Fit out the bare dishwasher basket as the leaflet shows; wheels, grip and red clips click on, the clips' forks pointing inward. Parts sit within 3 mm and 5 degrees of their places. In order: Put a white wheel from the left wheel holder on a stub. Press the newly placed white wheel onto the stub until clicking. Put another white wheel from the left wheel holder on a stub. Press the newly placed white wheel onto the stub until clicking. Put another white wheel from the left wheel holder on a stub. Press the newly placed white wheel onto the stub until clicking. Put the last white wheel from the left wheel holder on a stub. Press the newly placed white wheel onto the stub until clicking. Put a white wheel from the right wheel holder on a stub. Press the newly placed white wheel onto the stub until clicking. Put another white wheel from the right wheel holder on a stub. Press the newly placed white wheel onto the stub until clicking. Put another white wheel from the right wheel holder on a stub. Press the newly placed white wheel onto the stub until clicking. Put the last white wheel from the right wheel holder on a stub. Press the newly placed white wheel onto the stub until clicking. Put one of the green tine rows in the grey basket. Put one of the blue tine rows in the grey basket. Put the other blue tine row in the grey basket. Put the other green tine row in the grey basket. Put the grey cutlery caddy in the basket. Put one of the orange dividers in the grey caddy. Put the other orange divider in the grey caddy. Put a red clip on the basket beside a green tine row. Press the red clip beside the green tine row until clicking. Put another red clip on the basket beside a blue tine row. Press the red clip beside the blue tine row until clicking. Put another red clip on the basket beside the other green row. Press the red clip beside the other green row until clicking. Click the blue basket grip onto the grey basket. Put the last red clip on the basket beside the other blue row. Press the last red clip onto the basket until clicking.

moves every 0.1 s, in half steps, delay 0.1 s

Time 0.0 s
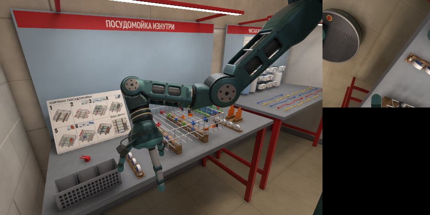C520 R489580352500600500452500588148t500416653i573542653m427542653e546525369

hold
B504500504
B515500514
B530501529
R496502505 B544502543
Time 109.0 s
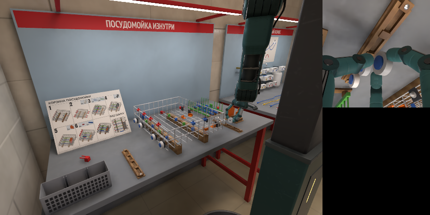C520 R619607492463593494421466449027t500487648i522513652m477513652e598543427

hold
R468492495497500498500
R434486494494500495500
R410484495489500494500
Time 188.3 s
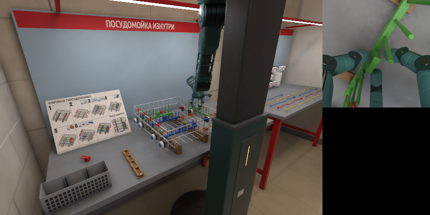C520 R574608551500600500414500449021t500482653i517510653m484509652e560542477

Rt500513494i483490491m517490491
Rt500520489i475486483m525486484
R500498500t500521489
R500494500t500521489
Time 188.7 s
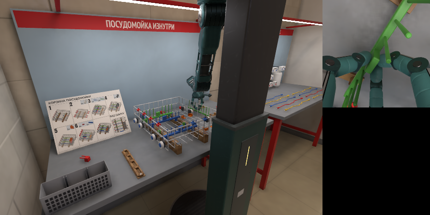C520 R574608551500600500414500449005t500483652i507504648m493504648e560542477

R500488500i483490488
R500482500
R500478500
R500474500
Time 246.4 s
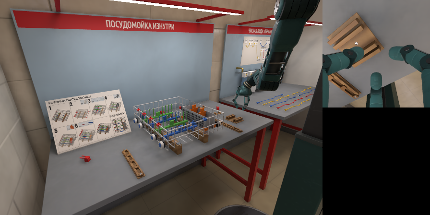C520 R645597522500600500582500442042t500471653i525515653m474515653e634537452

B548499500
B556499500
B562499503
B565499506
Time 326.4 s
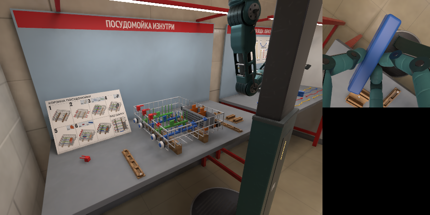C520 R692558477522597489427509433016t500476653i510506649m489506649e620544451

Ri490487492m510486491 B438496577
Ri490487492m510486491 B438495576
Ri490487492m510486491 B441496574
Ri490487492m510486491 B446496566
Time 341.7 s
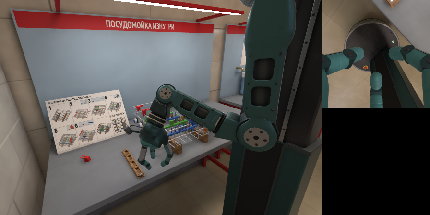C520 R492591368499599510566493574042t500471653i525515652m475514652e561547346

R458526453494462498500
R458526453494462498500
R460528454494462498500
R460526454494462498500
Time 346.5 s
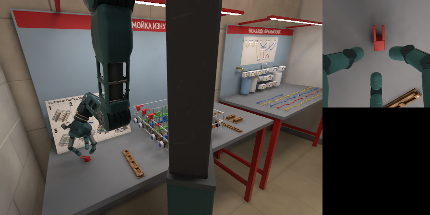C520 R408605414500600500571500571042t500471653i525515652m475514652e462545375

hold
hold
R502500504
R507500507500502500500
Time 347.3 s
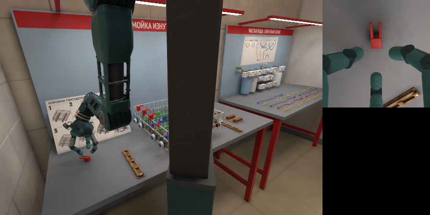C520 R409605415500600500571500570042t500471653i525515652m475514652e463545375

R500520502498494500500
R500540504498488500500
R500544504500490500500
R500538502
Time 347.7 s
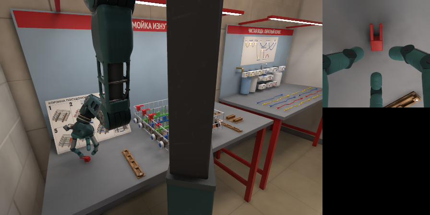C520 R410610415500600499568501574042t500471653i525515652m475514652e461544377

R500530500
R500524500500500500500
hold
R500504500
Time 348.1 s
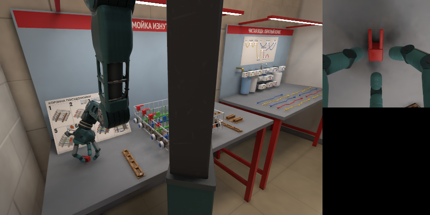C520 R410616415500600500567500574042t500471653i525515652m475514652e460544378

hold
Rt500506500i495497500m504498500
Rt500511500i491495500m509495500
Rt500512500i490494500m510494500
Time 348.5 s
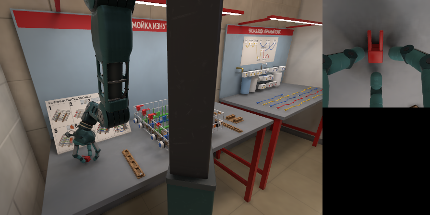C520 R410616415500600500567500574034t500476653i522513653m478513652e461544377

Rt500505500i490494500m510494500
Rt500505500i495497500m504498500
Rt500502499i498499499
Rt500507497i494496496m504498497
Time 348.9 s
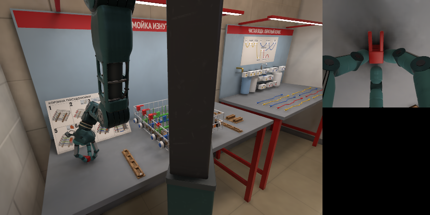C520 R409616415500600500567500574020t500481654i517510654m486508652e461544377

Rt500511494i488493493m509495494
Rt500513494i485491492m512493493
Rt500512495m509495495
R500496500t500511495m504498498
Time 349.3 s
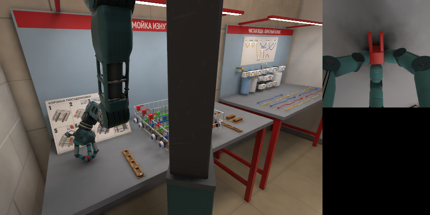C520 R410616415500600500567500574012t500483652i517510653m495503647e461544377

R500492500m502499499
R500486500
R500482500
R500478500
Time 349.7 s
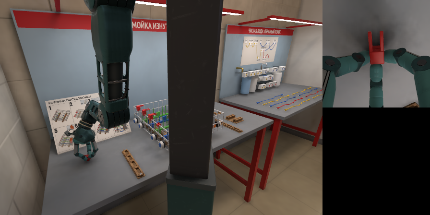C520 R409614415500600500567500574012t500483652i517510653m495503647e461544377

R500476498
R500480500
hold
hold
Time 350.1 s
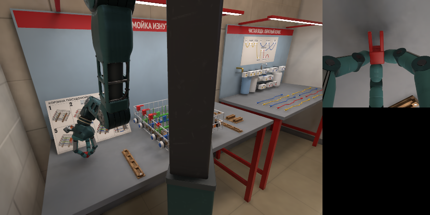C520 R410610415500600500567500574012t500483652i517510653m495503647e461544376

hold
R514492502500512500500
R529482505500526500500
R541476508500534500500
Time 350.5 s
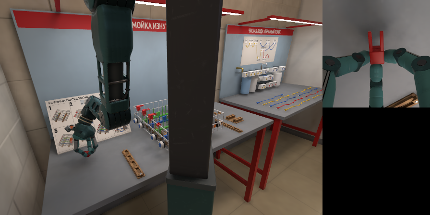C520 R412608416500600500573500568012t500483652i517510653m495503647e464545374

R545474507502538500500
R545474507502538500500
R545474507500538500500i486490492
R545474509500538500500
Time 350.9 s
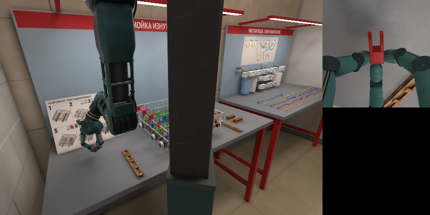C520 R422603417499600500589501546012t500483652i517510653m495503647e470546368

R545474507502538500500i486490492
R545474507502538500500i486490492
R545474507502538500500i486490492
R545474507502538500500i486490492
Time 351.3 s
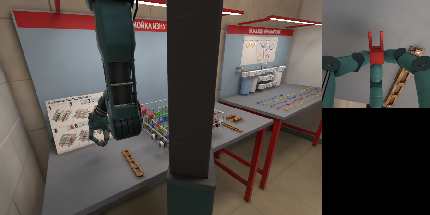C520 R431597419499600501598501519012t500483652i517510653m495503647e474547361

R545472507500538500500i486490492
R545474507500538500500i486490492
R545474507502538498500i486490492
R545474507502538498500i486490492
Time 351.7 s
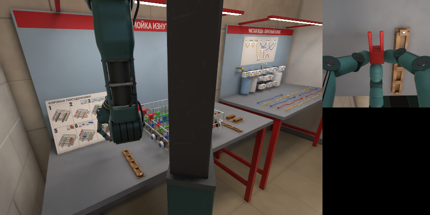C520 R441591421499600502600501491012t500483652i517510653m495503647e475547355

R545472507502538500500i486490492
R545472507502538500500i486490492
R545474507500538500500i486490492
R545474507500538500500i486490492
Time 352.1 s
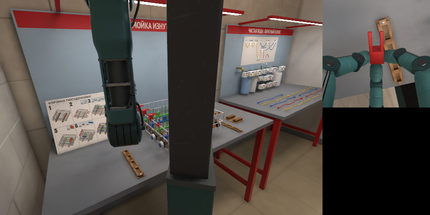C520 R451586422500600503593501464012t500483652i517510653m495503647e475546351

R547474507502538498500i486490492m503499499
R547474507502538498500i486490492m503499499
R545474507502538500500i486489492m503499499
R545474507502538500500i486489492m503499498
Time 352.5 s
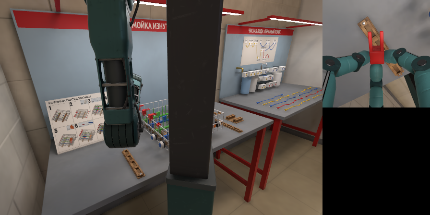C520 R460580424500600504579502439012t500483652i517510653m495503647e474546349

R547476505502538498500t501510495i486489492m503499498
R547476505500538498500i486489492m503499498
R545476507502538500500i487489492m502500499
R545478507502538500500i487489492m502500499
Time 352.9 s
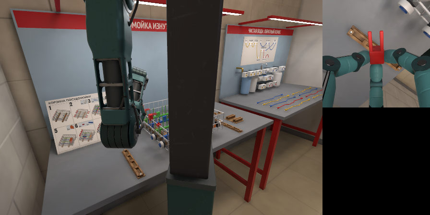C520 R470575425502600505559503420012t500483652i516510653m495503647e473546349

R547480507502538498500i487489492m503500499
R547482507502538498500i487489492m503500498
R547484507500538500500i487489492m503500498
R547488505500538500500i487489492m503500498
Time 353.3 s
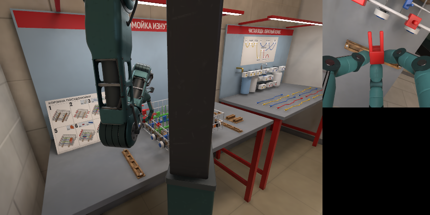C520 R480571426503600505535503406012t500483652i516509652m495503647e472546351

R547492505500538500500i487489492m502500499
R547498505502538500500i487489492m502500499
R547502505502538500500i487489492m502500499
R541506504500532498500i487489492m502500499
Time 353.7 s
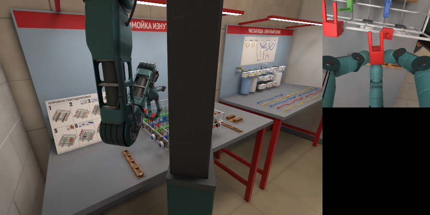C520 R490570427503600505508504400012t500483652i516509652m494503647e472547353

R533508505500526498500i487489492m502500499
R519506504500516500500i487489492m502500499
Ri487489492m502500499
R500500500500500498500i487489492m502500499
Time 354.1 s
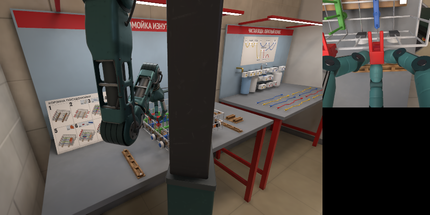C520 R495571428504600504495504400012t500483652i516509652m494503647e472547354

Ri487489492m502500499
Ri487489492m502500499
Ri487489492m502500499
R498502498i487489492m502500499
R498504496500498502500i487489492m502500499
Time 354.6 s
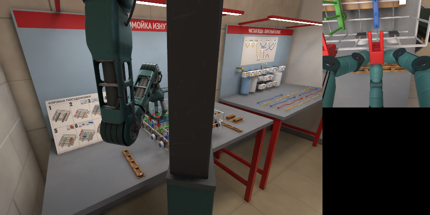C520 R495571428505600504495504400012t500483652i516509652m494503647e472547354

R498506498i487489492m502500499
R500508498i487488492m502500499
R500508500i487488492m502500499
R500508500i487488492m502500499
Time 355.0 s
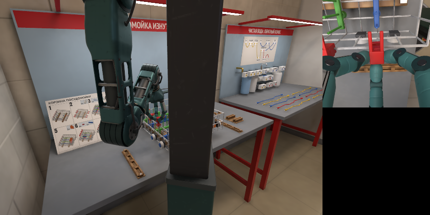C520 R494573428504600504496504400012t500483652i516509652m494503647e471546353

R500508500i487488492m502500499
R500508500i487488492
R500506500i487488492
Ri487488492
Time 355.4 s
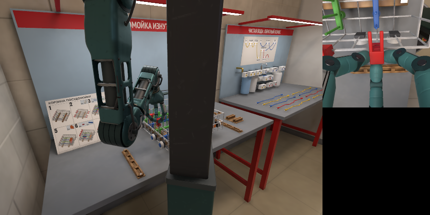C520 R494574428504600504496504400012t500483652i516509652m494503647e471546352

Ri487488492
Ri487488492
Rt501508497i490491495m501500500
Rt500503499i497497498
Rt500499500i501500500m499500500
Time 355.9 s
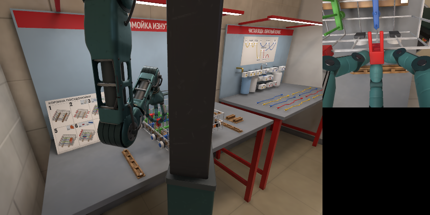C520 R494575428504600504496504400012t500483652i516510653m494503647e471546352

Rt500499500m499501500
Rt500498500i501501500m498501500
Rt500498499i502501499m497502500
Rt500495499i504502499m493504501
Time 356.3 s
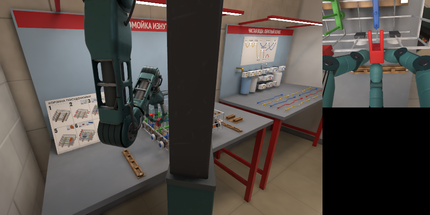C520 R494575427504600504496504400016t500480653i518511653m493504647e471546352

Rm491505504
Rt500497500i502501500m490506504
Rm492505504
R500496500
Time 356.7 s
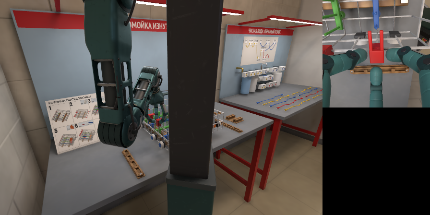C520 R494575428504600504496504400029t500476652i521512652m484509651e471546352

R500480500m497502501
R500466500
R506472501
R511490505t500502500i498499500m502499500
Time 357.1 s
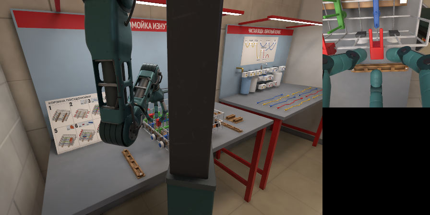C520 R494570428504600504496504400032t500476652i522512652m480512652e472547354

R513500507t500504500i496498500m503498500
R511502505
R506500501t500504500i496498500m503498500
Rt500504500i496498500m503498500
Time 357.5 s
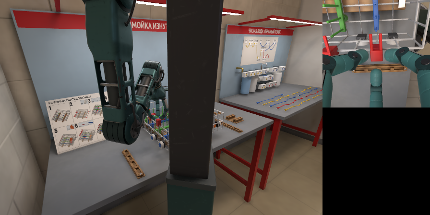C520 R497570429504600504496504400025t500479652i518511652m482510652e472547356

Rt500504500i496498500m503498500
Rt500504500i496498500m504498500
Rt500504500i496498500m504498500
Rt500504500i496498500m504498500
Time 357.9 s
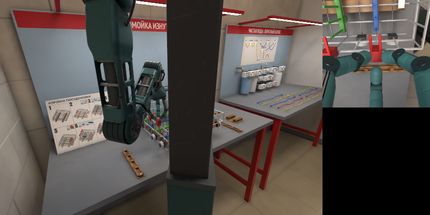C520 R497569429504600504496504400016t500484652i514508652m486508652e472547356

Rt500504500i496498500m504498500
Rt500504500i496498500m504498500
Rt500504500i496498500m504498500
Rt500504500i496498500m504498500
